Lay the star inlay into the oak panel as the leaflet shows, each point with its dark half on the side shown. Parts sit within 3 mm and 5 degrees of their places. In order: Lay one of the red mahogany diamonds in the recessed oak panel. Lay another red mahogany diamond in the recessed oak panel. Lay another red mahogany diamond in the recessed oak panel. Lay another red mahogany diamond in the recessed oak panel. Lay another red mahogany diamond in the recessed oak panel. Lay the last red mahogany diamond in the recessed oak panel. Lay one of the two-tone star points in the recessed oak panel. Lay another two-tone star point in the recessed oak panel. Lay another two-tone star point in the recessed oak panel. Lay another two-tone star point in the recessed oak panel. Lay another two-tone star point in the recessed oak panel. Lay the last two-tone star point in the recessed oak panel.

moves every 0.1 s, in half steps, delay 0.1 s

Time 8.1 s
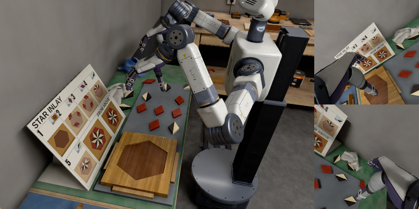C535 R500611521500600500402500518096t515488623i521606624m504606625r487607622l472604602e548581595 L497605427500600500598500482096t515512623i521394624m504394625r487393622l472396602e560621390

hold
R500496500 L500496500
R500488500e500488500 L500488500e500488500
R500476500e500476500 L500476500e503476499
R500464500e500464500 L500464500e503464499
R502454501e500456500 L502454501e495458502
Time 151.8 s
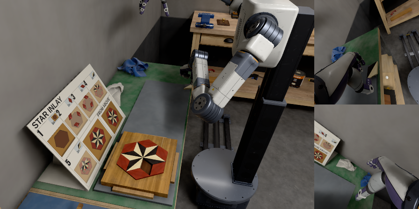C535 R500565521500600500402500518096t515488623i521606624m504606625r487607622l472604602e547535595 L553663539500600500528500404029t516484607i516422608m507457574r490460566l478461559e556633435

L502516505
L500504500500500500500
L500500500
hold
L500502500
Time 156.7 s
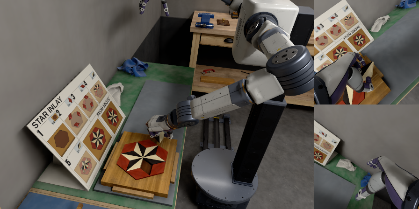C535 R500565521500600500402500518096t515488623i521606624m504606625r487607622l472604602e547535595 L510660421502598519591506459024t516479607i517427608m507455563r489457556l478458551e589562379

L462502391504480501500
L465504401504478501500
L470508415504480501500
L479514438504482499500
L486516461502486501500
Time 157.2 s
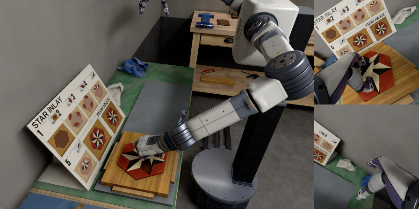C535 R500565521500600500402500518096t515488623i521606624m504606625r487607622l472604602e547535595 L500661393498597523597508477024t516479607i517427608m507455563r489457556l478458551e587566379

L493512483
L498504493
hold
hold
hold
hold
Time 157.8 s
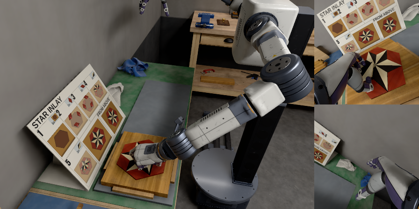C535 R500565521500600500402500518096t515488623i521606624m504606625r487607622l472604602e547535595 L499663390496597523598508482024t516479607i517427608m507455563r489457556l478458551e586567379

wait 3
Le502504501
hold
Re499502497 L500500500503500499500e507510498
hold
L499502502
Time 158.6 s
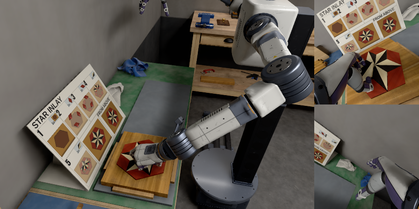C535 R500565521500600500402500518096t515488623i521606624m504606625r487607622l472604602e548536595 L499663390497597524598508482024t516479607i517427608m507455563r489457556l478458551e587568379

L503512503504498499500
L504516501507498498500
L503514499507500498500
L501510498e491504501
L501506496e497504501
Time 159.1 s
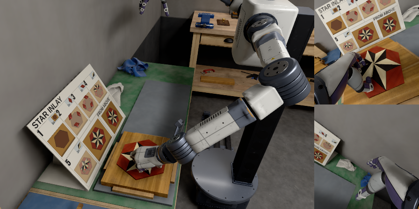C535 R500565521500600500402500518096t515488623i521606624m504606625r487607622l472604602e547536595 L499665390498596528598507483024t516479607i517427608m507455563r489457556l478458551e586570379

L503502492499500502500e505506498
L503506492494500498500e505504498
L501508496487500495500
L499506502483500494500
L499504502483500494500
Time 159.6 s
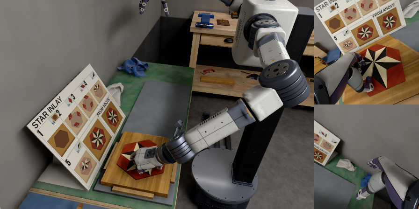C535 R500565521500600500402500518096t515488623i521606624m504606625r487607622l472604602e548536595 L499667389500598521598504482024t517479607i517427608m507455563r489457556l478458551e587571379

L500502500489500496500
hold
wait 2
Lt500495499i500506498
Lt500500499i500501500
Lt500502500i500498500
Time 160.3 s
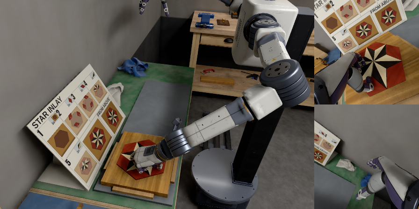C535 R500565521500600500402500518096t515488623i521606624m504606625r487607622l472604602e548536595 L499667389502599516598501482024t517479607i517427608m507455563r489457556l478458551e587571379

Lt499504500i500495500
L500500500t499505501
Lm500501504r500501502l501502502
Lt499502500i499499499m500501505l501502503
Lm500501505
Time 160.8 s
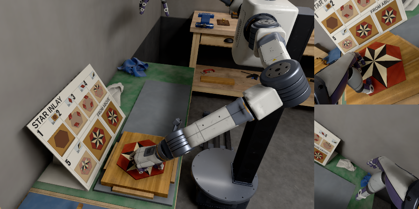C535 R500565521500600500402500518096t515488623i521606624m504606625r487607622l472604602e548536595 L500667389502599516598501482030t516484607i517422608m507455565r490458557l478459552e587571379

L500496500r500500502
L500488500t501500500l500500501
L499478502496500501500m500500502r500500502l500500502
L501466504487500502500m500500503r500500502l500500504
L501466503484500503500m500500504
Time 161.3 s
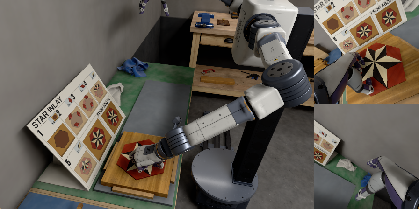C535 R500565521500600500402500518096t515488623i521606624m504606625r487607622l472604602e548536595 L499665389502599515598501482030t516484607i516422607m507456569r490458560l478460555e588570379

Li500501500r500500502l501501503
L500494500m500500502r500500502l500500501
Lr500500502l501500501
Lr500500502
L500496500498500499500t499504504i499495507
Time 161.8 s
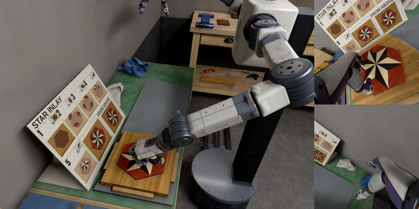C535 R500565521500600500402500518096t515488623i521606624m504606625r487607622l472604602e548536595 L499660389501600508598501482030t516484607i516422607m507456574r490458563l478461559e592569378

L508476501491500501500t500508512i499486517r500501501
L517450500485500501500t499517516i499480516r500501501
L532426494487500502500t498518512
L545416492t500513506i501493502r500501501
L555414489t501507501i501497500
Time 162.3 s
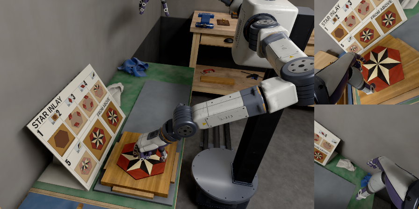C535 R500565521500600500402500518096t515488623i521606624m504606625r487607622l472604602e548536595 L502652388500600501598500482057t515500623i515402625m507456574r490459565l479461559e599567378

L555418489t500503500i500499500e581496505
L548430491
L536444494
L525464496501500498500
L513478498
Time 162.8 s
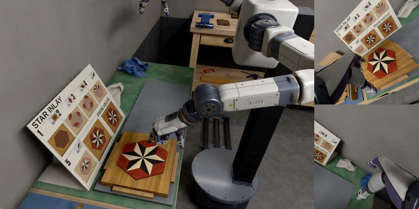C535 R500565521500600500402500518096t515488623i521606624m504606625r487607622l472604602e547536595 L515633386499600500598501482065t515508624i515400626m507456574r490460566l479461559e618565379

L504488499
hold
L500500500
hold
hold
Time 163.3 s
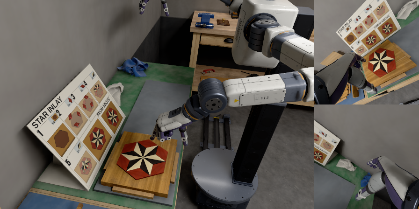C535 R500565521500600500402500518096t515488623i521606624m504606625r487607622l472604602e548536595 L517629386500600500598500482065t515508624i515400625m507456574r490460566l479461559e620565379

hold
hold
hold
hold
hold
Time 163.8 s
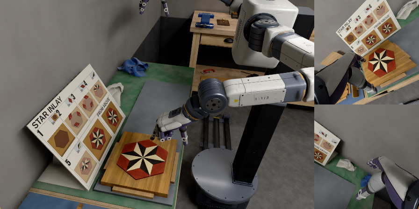C535 R500565521500600500402500518096t515488623i521606624m504606625r487607622l472604602e548536595 L517630386500600500598500482065t515508624i515400625m507456574r490460566l479461559e620565380

done
